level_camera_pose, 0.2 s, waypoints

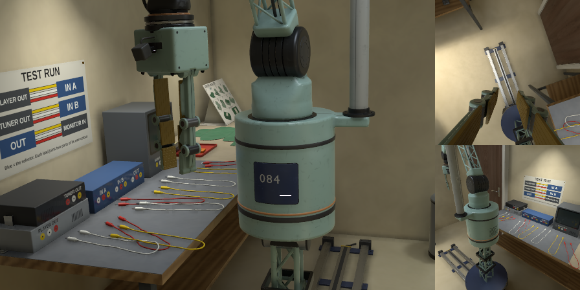R -88 252 993, -1 100 -3, -68 2 73, 45. Base. Camera 1434, -1 23 97, 100 5 0
R478563498499600497432502573045 B500500500

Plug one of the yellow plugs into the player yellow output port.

R466562507497600499438499579027
